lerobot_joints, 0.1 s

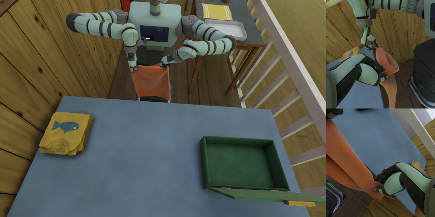R joints 114 62 -75 120 130 -105 117, 426 -94 1012, -37 0 -93, 93 0 -37, 3, tips 7 31 104, 20 45 105, 3 50 105. L joints 96 65 -58 104 156 -90 15, 427 90 1047, -37 0 -93, -16 99 6, 1, tips 17 -35 103, 19 -50 105, 3 -47 104. Torso joints 174. Base. Camera 1129 61 1697, -53 2 -85, -4 100 5
{"right_j1.pos": 114.3, "right_j2.pos": 62.4, "right_j3.pos": -75.5, "right_j4.pos": 120.2, "right_j5.pos": 129.8, "right_j6.pos": -105.0, "right_j7.pos": 116.7, "right_grip.pos": 4, "right_thumb_x.pos": 7.0, "right_thumb_y.pos": 31.3, "right_thumb_z.pos": 103.7, "right_index_x.pos": 20.0, "right_index_y.pos": 45.2, "right_index_z.pos": 104.6, "right_middle_x.pos": 3.0, "right_middle_y.pos": 49.6, "right_middle_z.pos": 105.0, "left_j1.pos": 96.0, "left_j2.pos": 65.0, "left_j3.pos": -58.4, "left_j4.pos": 104.1, "left_j5.pos": 155.8, "left_j6.pos": -89.9, "left_j7.pos": 15.5, "left_grip.pos": 1, "left_thumb_x.pos": 17.0, "left_thumb_y.pos": -35.1, "left_thumb_z.pos": 103.0, "left_index_x.pos": 18.9, "left_index_y.pos": -49.8, "left_index_z.pos": 105.2, "left_middle_x.pos": 2.9, "left_middle_y.pos": -47.3, "left_middle_z.pos": 103.8, "t1.pos": 174.0, "forward.pos": 0.0, "left.pos": 0.0, "turn_left.pos": 0.0}

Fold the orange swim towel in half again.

{"right_j1.pos": 112.5, "right_j2.pos": 61.5, "right_j3.pos": -75.3, "right_j4.pos": 118.7, "right_j5.pos": 128.1, "right_j6.pos": -104.9, "right_j7.pos": 115.8, "right_grip.pos": 0, "right_thumb_x.pos": 15.2, "right_thumb_y.pos": 55.1, "right_thumb_z.pos": 93.0, "right_index_x.pos": 16.7, "right_index_y.pos": 33.4, "right_index_z.pos": 98.7, "right_middle_x.pos": 4.2, "right_middle_y.pos": 41.4, "right_middle_z.pos": 101.3, "left_j1.pos": 95.3, "left_j2.pos": 63.8, "left_j3.pos": -58.7, "left_j4.pos": 102.0, "left_j5.pos": 155.2, "left_j6.pos": -90.4, "left_j7.pos": 14.2, "left_grip.pos": 0, "left_thumb_x.pos": 15.2, "left_thumb_y.pos": -54.0, "left_thumb_z.pos": 93.9, "left_index_x.pos": 16.5, "left_index_y.pos": -35.3, "left_index_z.pos": 98.7, "left_middle_x.pos": 3.6, "left_middle_y.pos": -42.7, "left_middle_z.pos": 101.3, "t1.pos": 173.8, "forward.pos": 0.1, "left.pos": -0.1, "turn_left.pos": 0.0}
